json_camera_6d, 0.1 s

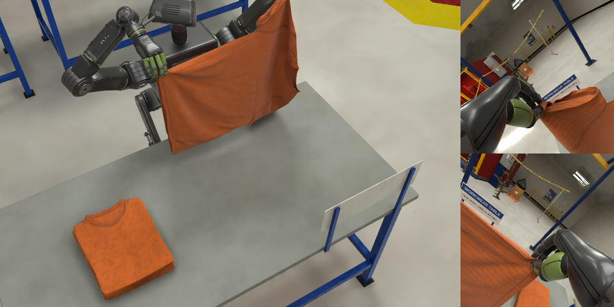R -240 -285 1798, 26 85 47, 52 29 -80, 0, tips 16 44 122, 20 57 126, 4 56 125, -12 51 122, -28 53 109. L 196 -572 1851, 19 87 45, -38 -36 86, 0, tips 16 -44 122, 22 -58 125, 4 -55 124, -13 -52 122, -28 -54 109. Base. Camera 1721, -1 -64 -77
{"right": {"position": [-0.240, -0.285, 1.798], "rotation": [0.813, -0.451, 0.368, 0.523, 0.285, -0.803], "gripper": 0.000, "thumb": [0.016, 0.044, 0.122], "index": [0.020, 0.057, 0.126], "middle": [0.004, 0.056, 0.125], "ring": [-0.012, 0.051, 0.122], "little": [-0.028, 0.053, 0.109]}, "left": {"position": [0.196, -0.572, 1.851], "rotation": [-0.906, 0.335, -0.260, -0.377, -0.356, 0.855], "gripper": 0.000, "thumb": [0.016, -0.044, 0.122], "index": [0.022, -0.058, 0.125], "middle": [0.004, -0.055, 0.124], "ring": [-0.013, -0.052, 0.122], "little": [-0.028, -0.054, 0.109]}, "base": [0.000, 0.000, 0.000]}

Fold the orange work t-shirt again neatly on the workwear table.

{"right": {"position": [-0.241, -0.283, 1.801], "rotation": [0.813, -0.451, 0.368, 0.523, 0.285, -0.803], "gripper": 0.000, "thumb": [0.018, 0.059, 0.115], "index": [0.020, 0.044, 0.121], "middle": [0.004, 0.051, 0.123], "ring": [-0.012, 0.052, 0.122], "little": [-0.028, 0.054, 0.109]}, "left": {"position": [0.195, -0.570, 1.855], "rotation": [-0.906, 0.334, -0.260, -0.377, -0.356, 0.855], "gripper": 0.000, "thumb": [0.018, -0.059, 0.116], "index": [0.020, -0.045, 0.121], "middle": [0.004, -0.052, 0.122], "ring": [-0.013, -0.052, 0.122], "little": [-0.028, -0.054, 0.109]}, "base": [0.000, 0.000, 0.000]}
